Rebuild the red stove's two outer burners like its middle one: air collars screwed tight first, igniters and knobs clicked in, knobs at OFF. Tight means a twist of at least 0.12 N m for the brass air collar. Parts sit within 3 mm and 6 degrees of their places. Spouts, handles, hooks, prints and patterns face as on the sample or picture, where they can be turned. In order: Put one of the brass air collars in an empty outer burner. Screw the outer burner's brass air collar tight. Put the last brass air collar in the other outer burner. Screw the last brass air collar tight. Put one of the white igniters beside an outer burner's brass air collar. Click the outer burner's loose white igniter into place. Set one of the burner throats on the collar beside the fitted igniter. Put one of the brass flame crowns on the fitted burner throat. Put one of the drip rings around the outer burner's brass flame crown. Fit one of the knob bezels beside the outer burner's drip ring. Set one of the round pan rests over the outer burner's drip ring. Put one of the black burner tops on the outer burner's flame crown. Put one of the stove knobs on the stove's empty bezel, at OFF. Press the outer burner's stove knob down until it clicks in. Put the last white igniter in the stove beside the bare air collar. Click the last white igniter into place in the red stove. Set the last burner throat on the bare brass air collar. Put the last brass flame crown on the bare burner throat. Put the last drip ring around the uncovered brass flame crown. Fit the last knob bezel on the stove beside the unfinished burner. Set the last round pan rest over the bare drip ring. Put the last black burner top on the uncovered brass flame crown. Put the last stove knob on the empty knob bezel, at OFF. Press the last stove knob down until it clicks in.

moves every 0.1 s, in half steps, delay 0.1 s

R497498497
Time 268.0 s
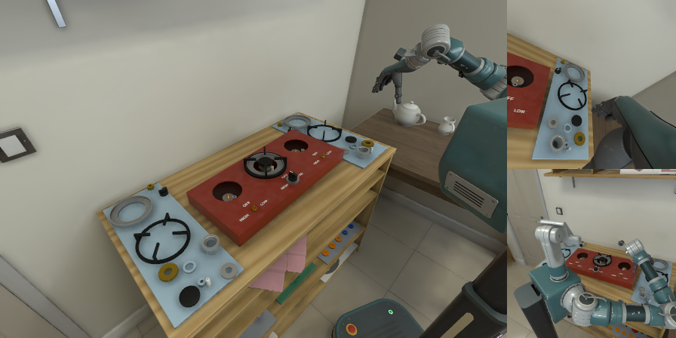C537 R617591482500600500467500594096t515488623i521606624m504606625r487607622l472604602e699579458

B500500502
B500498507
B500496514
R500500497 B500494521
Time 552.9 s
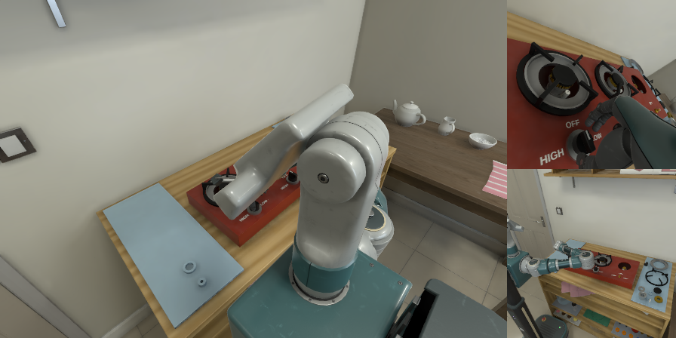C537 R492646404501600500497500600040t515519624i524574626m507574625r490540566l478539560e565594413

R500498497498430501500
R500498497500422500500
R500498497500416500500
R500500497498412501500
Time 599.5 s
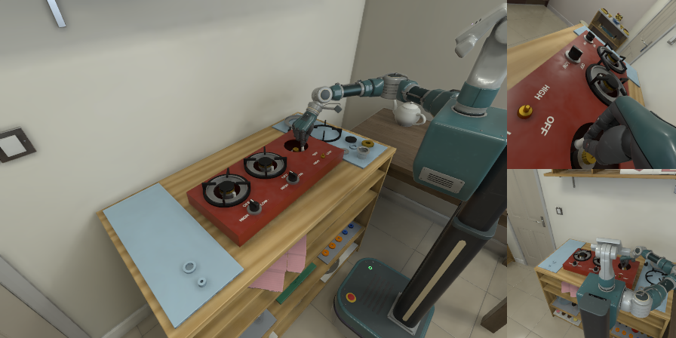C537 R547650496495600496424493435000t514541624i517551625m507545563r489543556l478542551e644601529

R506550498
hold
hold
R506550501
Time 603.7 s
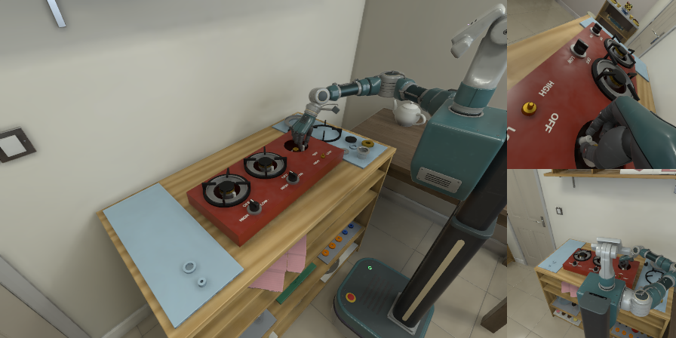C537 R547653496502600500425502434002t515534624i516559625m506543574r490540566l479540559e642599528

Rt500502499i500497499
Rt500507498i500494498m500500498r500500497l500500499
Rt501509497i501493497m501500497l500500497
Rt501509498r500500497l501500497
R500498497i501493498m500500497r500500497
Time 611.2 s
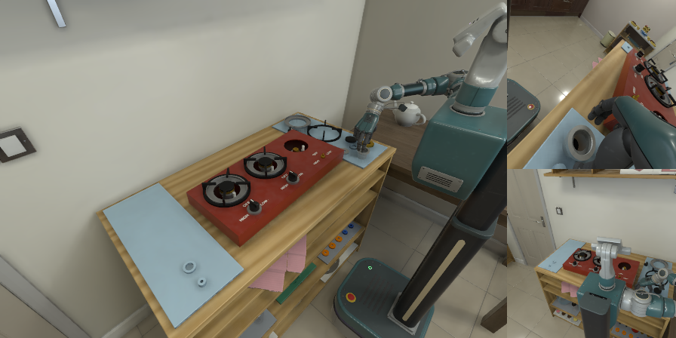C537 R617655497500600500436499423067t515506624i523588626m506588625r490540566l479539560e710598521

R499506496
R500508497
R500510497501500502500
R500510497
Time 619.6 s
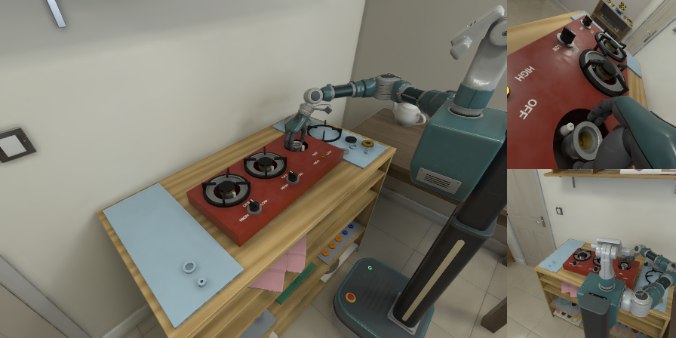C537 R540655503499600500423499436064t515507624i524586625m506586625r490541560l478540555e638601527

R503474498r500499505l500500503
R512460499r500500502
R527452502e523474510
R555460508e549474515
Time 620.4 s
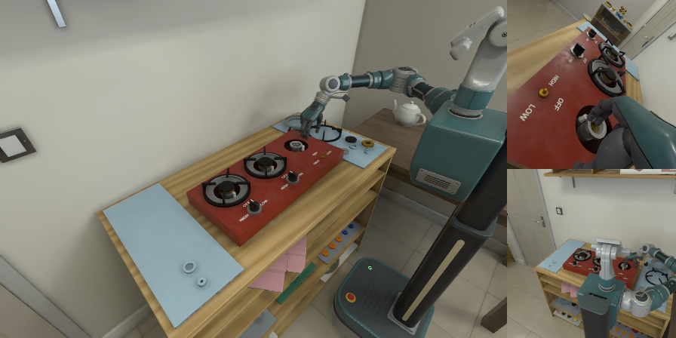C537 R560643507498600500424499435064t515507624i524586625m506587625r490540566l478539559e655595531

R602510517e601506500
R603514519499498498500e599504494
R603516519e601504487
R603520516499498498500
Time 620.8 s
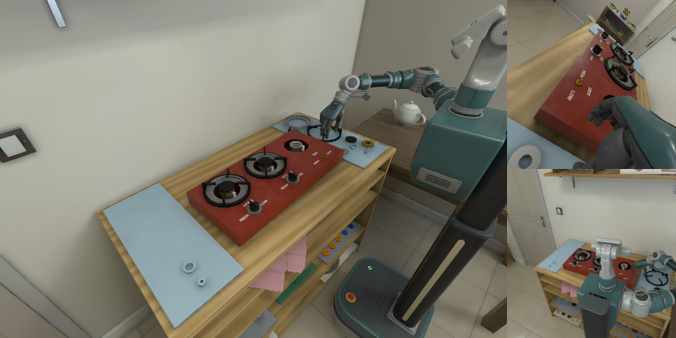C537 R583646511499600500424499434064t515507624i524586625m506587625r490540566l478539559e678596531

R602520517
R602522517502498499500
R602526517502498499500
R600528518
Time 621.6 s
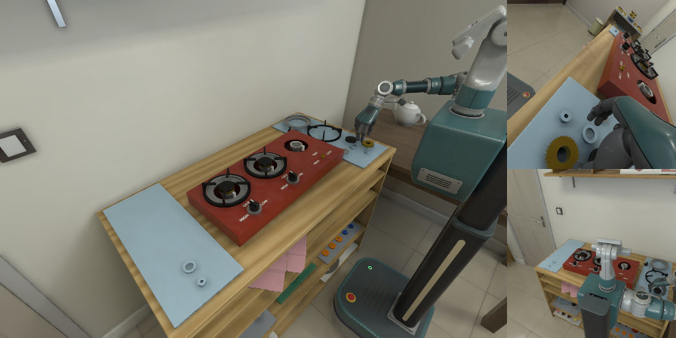C537 R627658520499600500426499433064t515507624i524586625m506587625r490540566l478539559e717598516

R528522504
R510512500
hold
hold
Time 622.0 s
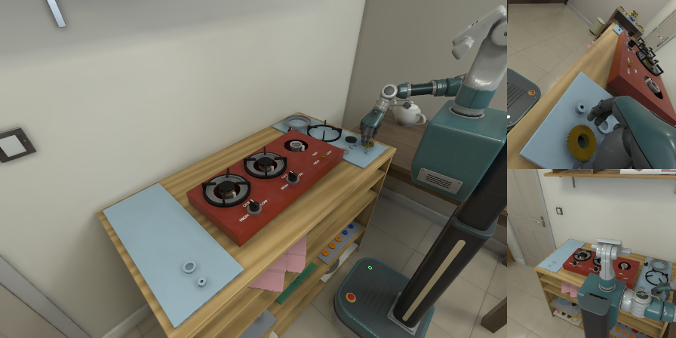C537 R632662521499600500426499433064t515507624i524586625m506587625r490540566l478539559e722598512

hold
R499500498
R496502498
R496506498
R498510497
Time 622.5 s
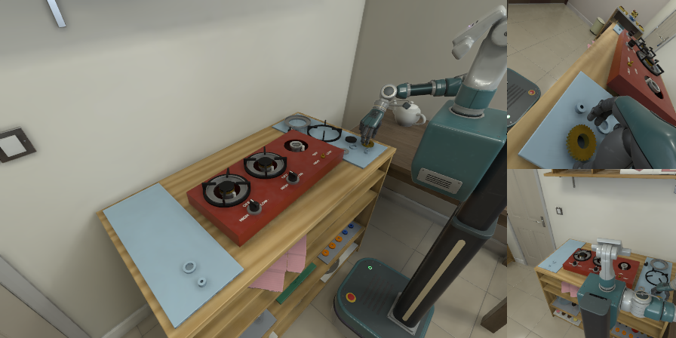C537 R632662521499600500426500433064t515507624i524586625m506587625r490540566l478539559e721598512

R499510496
R500510497
R500510497
R500510497
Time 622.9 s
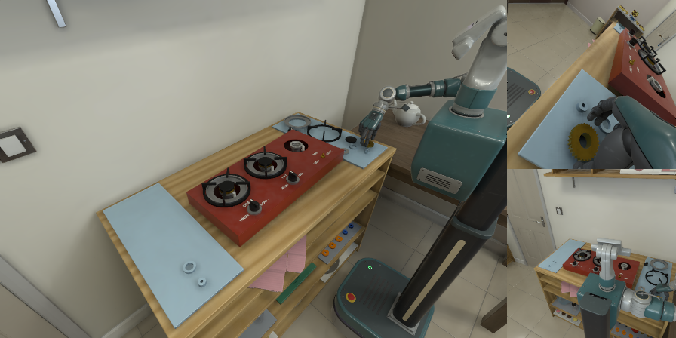C537 R632665521500600500426500433064t515507624i524586625m506587625r490540566l478539559e721598513

R500510497
R499508498
R499506498
hold
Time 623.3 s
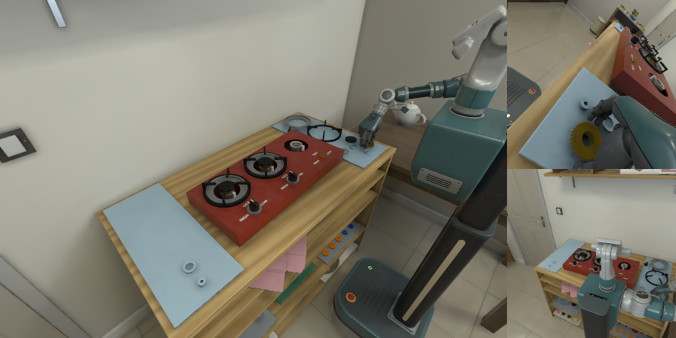C537 R632667521500600500426500433064t515507624i524586625m506587625r490540566l478539559e721599513

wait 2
Rt500506500i500495500m500495500
hold
Ri500495500m500495500
Rt500504500i500495500m500495500
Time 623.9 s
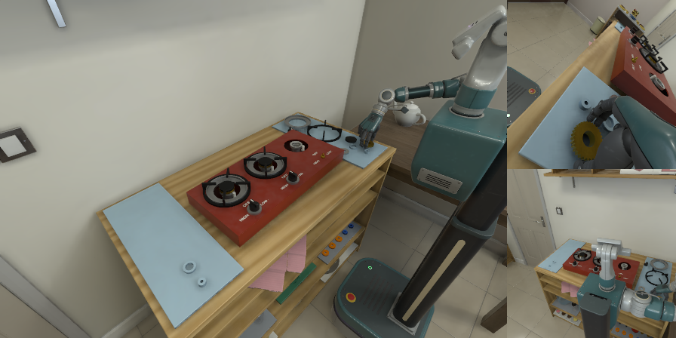C537 R632667521500600500426500433057t515511624i524582625m506583625r490540566l478539559e720599513

Rt500504500i500495500m500495500
Rt500504500i500495500m500495500
Rt499500500i499499500m500499500
Rt500506500i499498500m500498500r500500499
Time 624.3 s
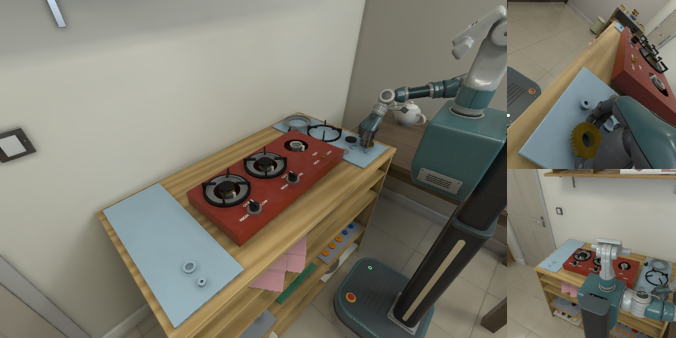C537 R632667521500600500426500433050t515513624i524578626m506578625r490540566l478539559e720599513

Rt501512499i499495500m500496499r500500497l501500497
Rt501516498i499493499m500494498
R500492497r500500497
R500482497t501515498i499491499m500492499r500500497l501501498
R491464495m500492499l501501498
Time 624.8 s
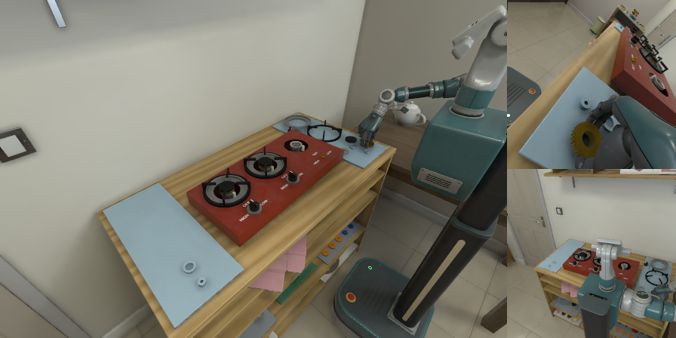C537 R632667521500600500426500433048t515515624i524578626m506578625r491540563l479539556e721599513

R475450491r500500497l500501498
R452444487l500500498
R425448482r499500497l500500498
R407456478
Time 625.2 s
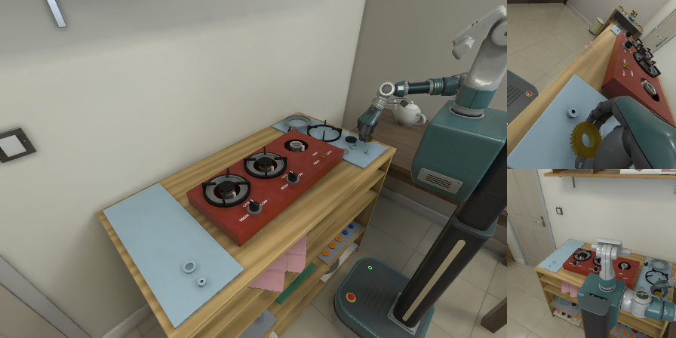C537 R626657520499600500426500433048t515515624i524578626m506577626r491540560l479540554e718598515

R402464478500502500500i500492499r500501498l500501498e423494547
R403470476e418490541
R403474476e413492537
R400480476r499501499l500501499
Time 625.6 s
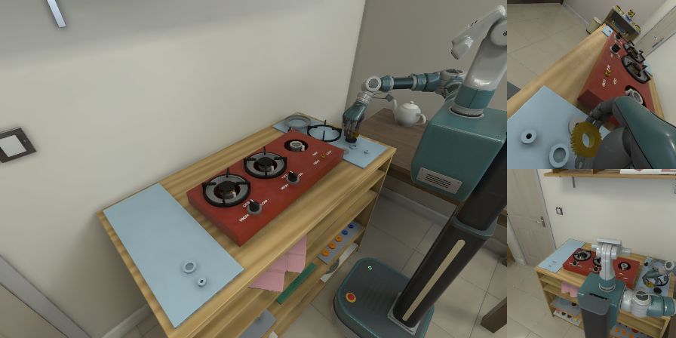C537 R605649516500600500425500433048t515515624i524578626m506577626r490541557l479541552e701598525

R399482477501502502500
R400484476
R399486474501502502500r500502499
R398488476e401492509
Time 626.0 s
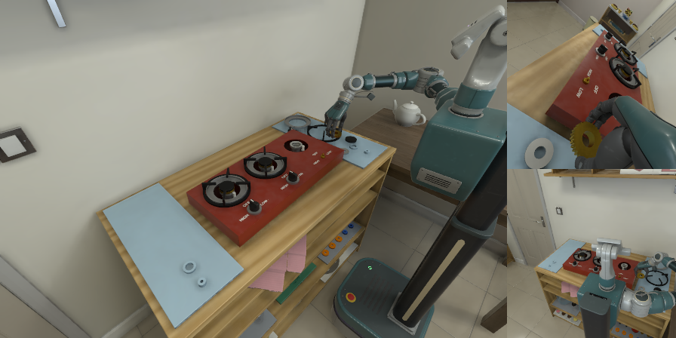C537 R583646511500600500425500434048t515515624i524578626m506577626r490542556l478542551e680597531

R398490476500502500500e402490500
R400492476e402494495
R400496476501502502500e403502489
R404500478e409502484
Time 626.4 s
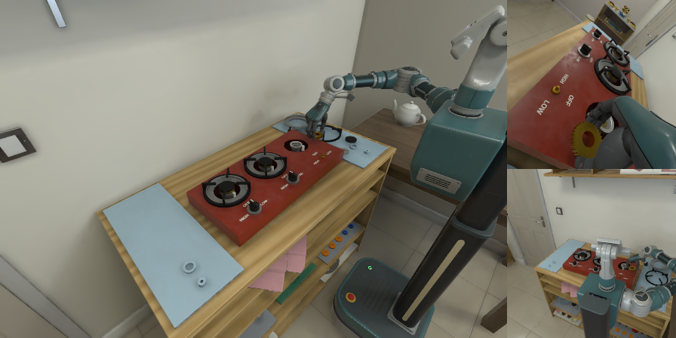C537 R561644507501600500424500435048t515515624i524578626m506577626r490543556l478542551e657596532

R416508479e420506481
R437512483e438508482
R464514490
R486512495
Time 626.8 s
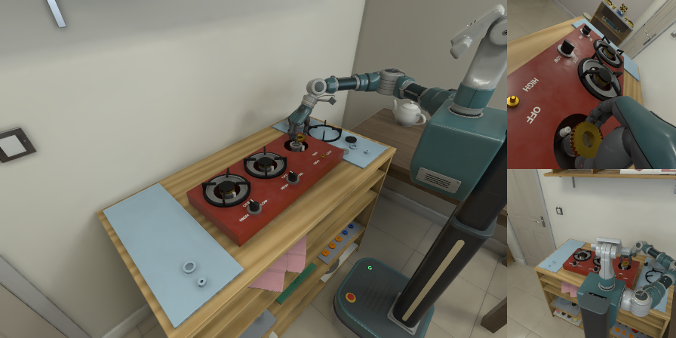C537 R542646503500600500424500435048t515515624i524578626m506577626r490543556l478542551e639596528

hold
hold
hold
hold
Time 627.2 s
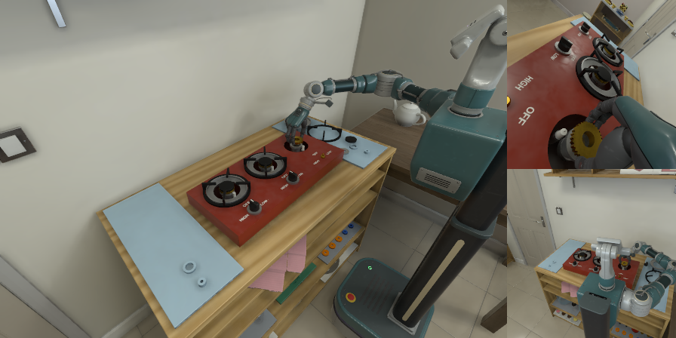C537 R540647503500600500424500435048t515515624i524578626m506577626r490543556l478542551e638597527

R499500496
R499502498
R499506498
R499506498
R499508498
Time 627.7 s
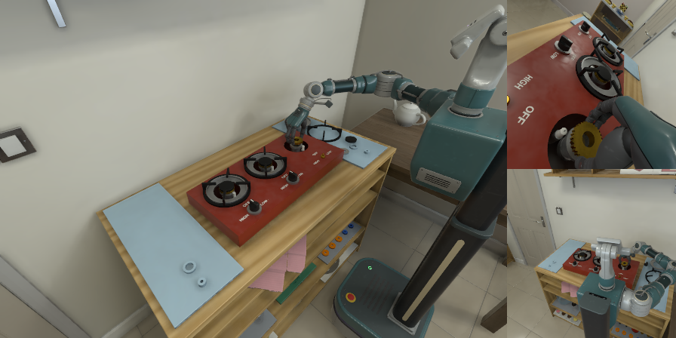C537 R540648503500600500424500435048t515515624i524578626m506577626r490543556l478542551e638598527

R499508498
R500508497
R500508497
R500508497
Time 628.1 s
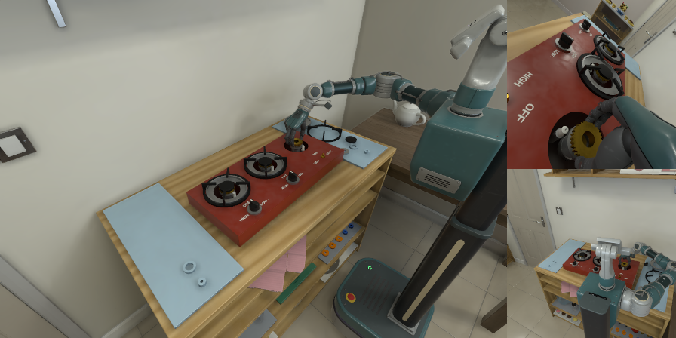C537 R540650503499600500424500435048t515515624i524578626m506577626r490543556l478542551e637599527

R500506497
R500504497
hold
hold
Rt500508499i499496499m500496499
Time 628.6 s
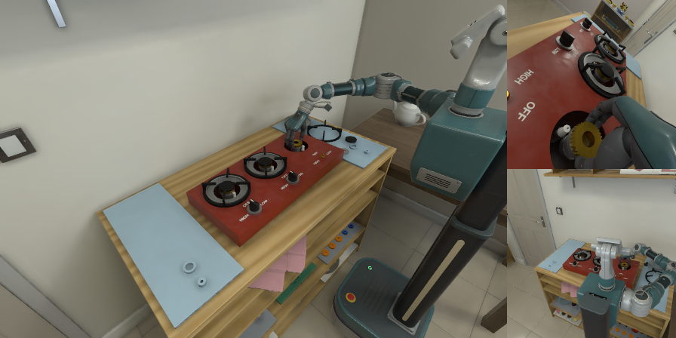C537 R540652503499600500424500435048t515514624i524578626m506577626r490543556l478542551e637600527

Rt499500500i500500501m500499500
Rt500499500i500501500m500501500
Rt500499500i500502500m500502500
Rt500499500i500503500m500503500
Rt500498500i500503500m500503500
Rt500495500i500506500m500506500r500498504l500499503
Rt500496500r500499503
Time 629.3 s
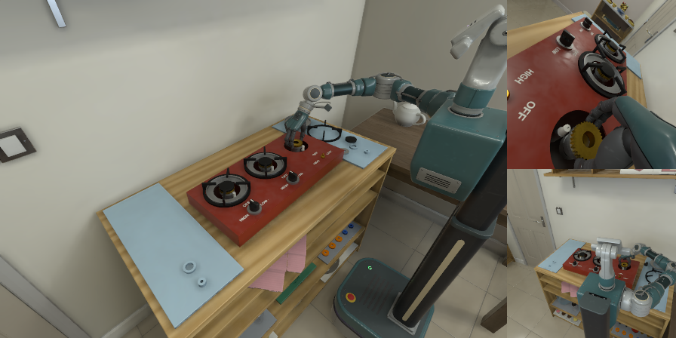C537 R540652503500600500424500435054t515511624i524581626m506580626r490543556l478542551e637600527

Rt500499500i500503500r500498507l501498506
Rr500499504l500499504
R500492497r500500504l500500503
R500480497r500500502l500500502
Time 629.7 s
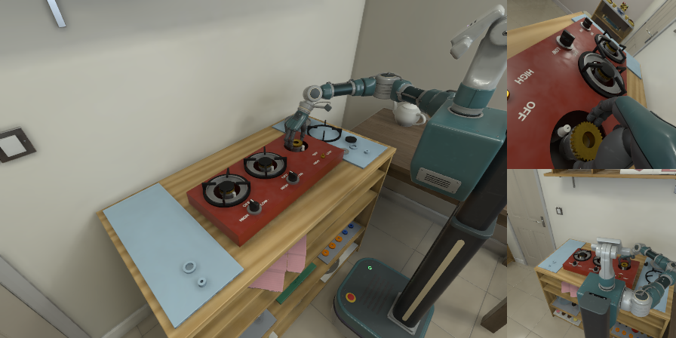C537 R540652503500600500424500435061t515508624i524585626m506585626r490541562l478540556e637600527

R501466502500502500500r500500502
R506458511r500500502
R515460532497506502500r500500502l501500501e522484508
R525468562495516506500r500499501e544492514
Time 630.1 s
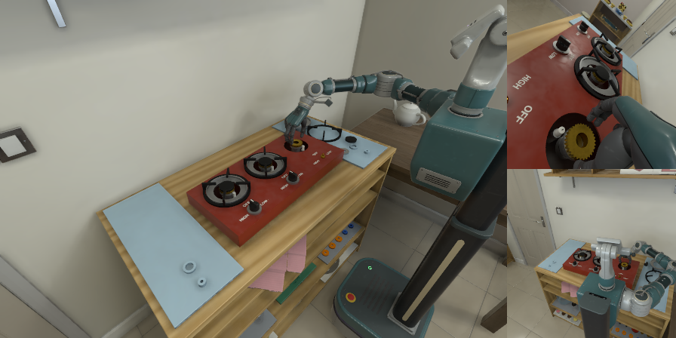C537 R540646504500600500423500436061t515509624i524585626m506585626r490541564l478540558e638597527

R535480584495524509500r500499501e561502516
R541490595494528512500l500499501e566508517
R540498598494532512500
R540504598493532513500
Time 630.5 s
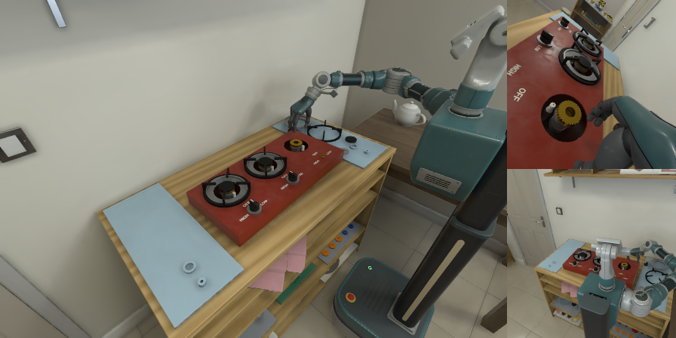C537 R547641522492600497414492449061t515509624i524585626m506585626r490540566l479540559e651596530

R540506598495532514500
R540508598497532515500
R542510597497532515500e551518501
R542516597498532514500e543514500
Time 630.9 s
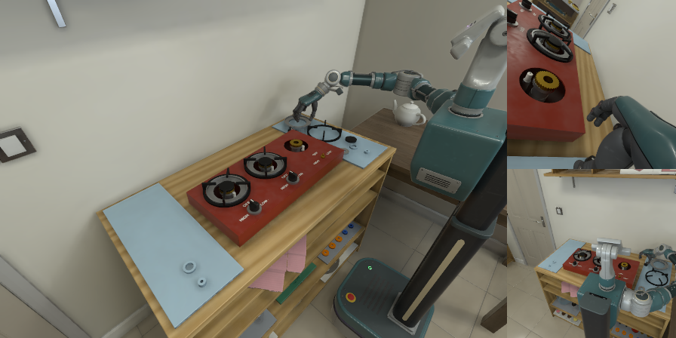C537 R556642544481598495406480472061t515509624i524585626m506585626r490540566l479539560e665601532

R541518595501532514500e537514499
R540522593499532516500
R538528592501532514500
R537534590502532516500
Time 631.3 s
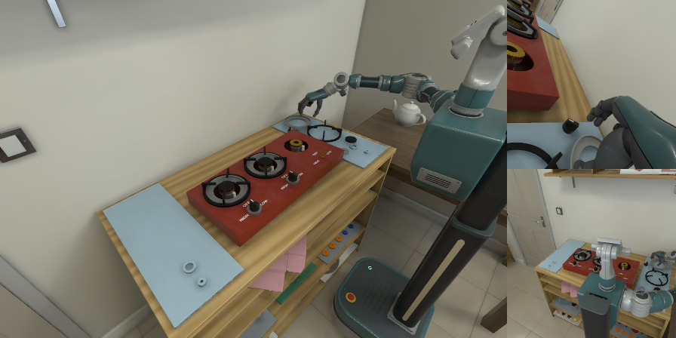C537 R564646566469595500405469495061t515509624i524585626m506585626r490540566l479539560e674604531

R532542574503528513500
R524550547502520509500
R512548521502512506500
R502538506502506503500e495520496
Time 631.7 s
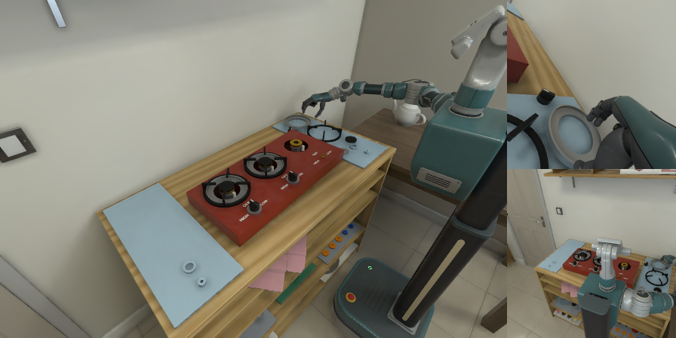C537 R571655582461592508409460514061t515509624i524585626m506585626r490540566l479539560e678611530

R499522498e496506498
R499508496e499502498
Re499504498
hold
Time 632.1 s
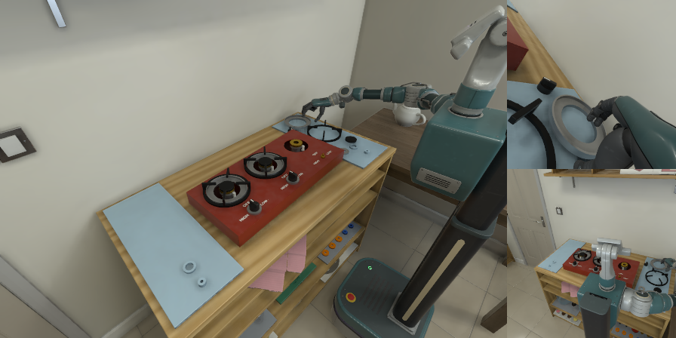C537 R571661584460591510410459516061t515509624i524585626m506585626r490540566l479539560e677614530

hold
Rt500505500i499496500m500494500
Rt500511500i499491500m500489500
R500496497t500511500i500490500m500488500
Rt500511500i500489500m500487500
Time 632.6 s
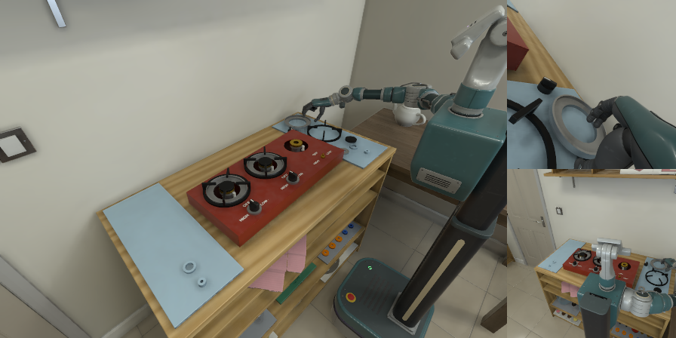C537 R571661584460591510410459516052t515513625i524581626m506580626r490540566l479539560e677614530

Rt500510500i500487500m500487500
Rt500510500i500486500m500489500
Rt500510500i500492500
Rt500504499i500495499
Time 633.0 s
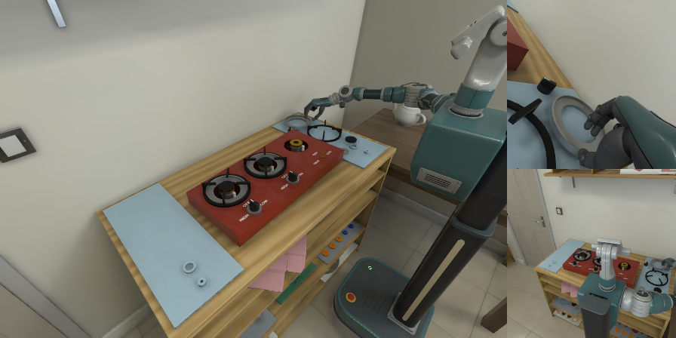C537 R571661584460591510410459516023t515526625i524566626m506564626r490540566l479539560e677614530

hold
Rt500502500
hold
R501496494
hold
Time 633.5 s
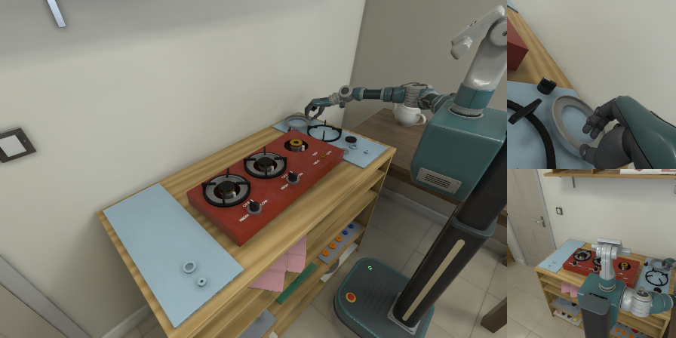C537 R571661584460591510410459516014t515532624i524561625m506561626r490540566l479539560e677614530

R502494493
R504494492
R504496492
R504498492
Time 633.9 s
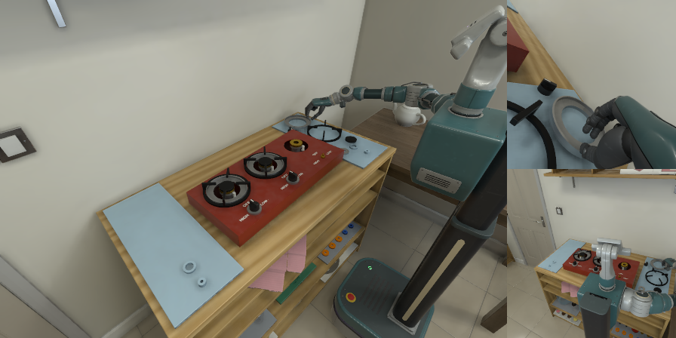C537 R572660583460591510410459516013t515533625i524561625m506561626r490540566l479539560e678613530

R504498492
R504498492
R504498492
hold
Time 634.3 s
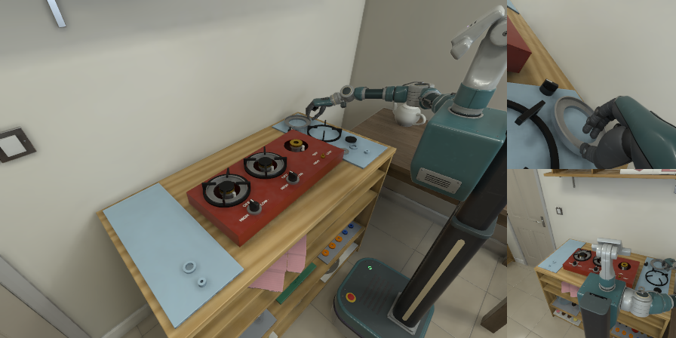C537 R573660582460591510410459516013t515533625i524561625m506561626r490540566l479539560e680613530

hold
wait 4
R501496494
hold
R500496497501502502500
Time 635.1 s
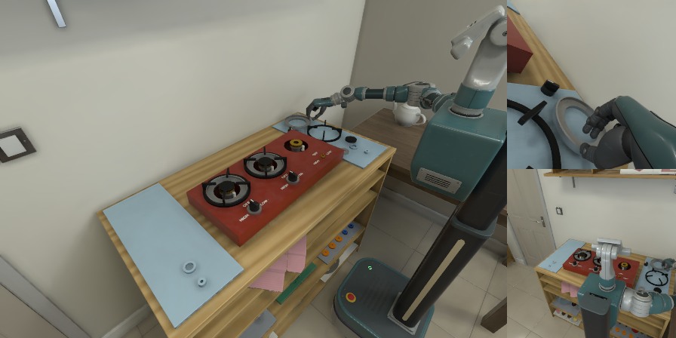C537 R573660581460591510410459516013t515533625i524561625m506561626r490540566l479539560e680613530

hold
R500498497500500500500
hold
R499502496
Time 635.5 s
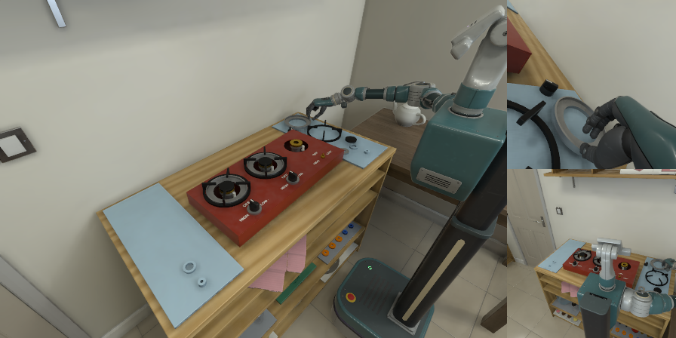C537 R573660582460591510411458516013t515533625i524561625m506561626r490540566l479539560e681613529

R499506496
R499508496
R499508496
R499508496
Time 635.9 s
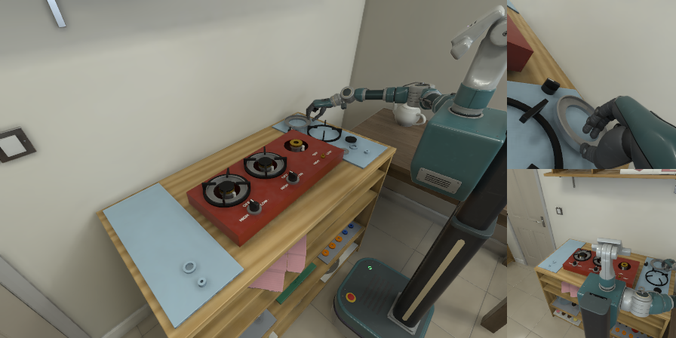C537 R573662581460591510410459516013t515533625i524561625m506561626r490540566l479539560e680613529

R500508497
R500510497
R500510497
R500508497
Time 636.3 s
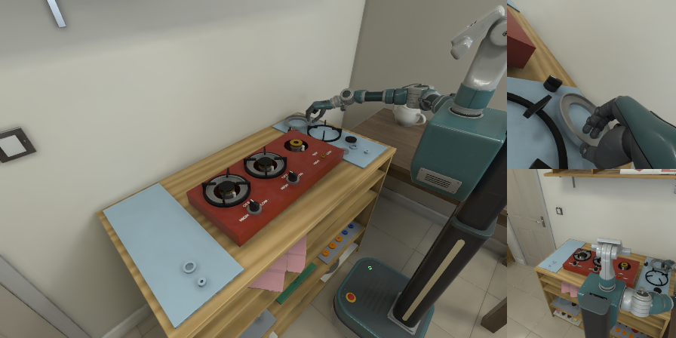C537 R573664581460591510410459516013t515533625i524561625m506561626r490540566l479539560e680615529

R500508497
R502508496
R501508494
R499504496
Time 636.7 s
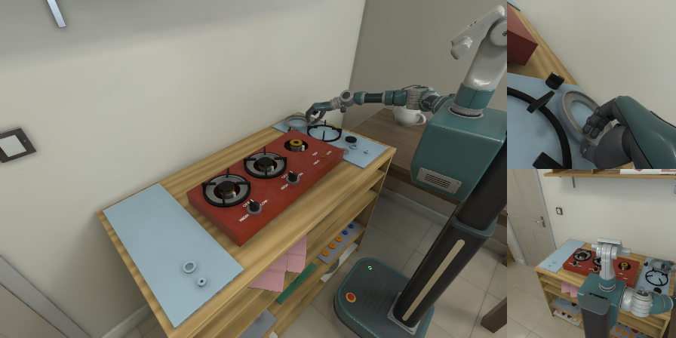C537 R573666582460591510411458516012t515534624i524561625m506561626r490540566l479539560e680616529

Rt500498500
R499498498
hold
Rt499497500
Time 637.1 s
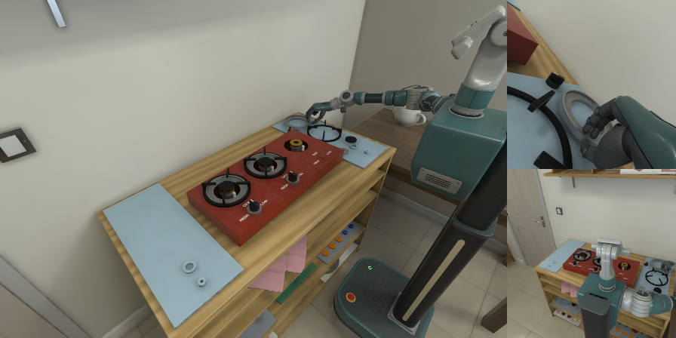C537 R573666582460591510410459516012t516534624i524561625m506561626r490540566l479539560e679616529

Rt499498501
Rt499498501
Rt499498501
R499502496t500503500i500496500m500494499
R499506496t500504500
R499508496t500504500i500495500m500494500
Rt500504500i500495500m500498500
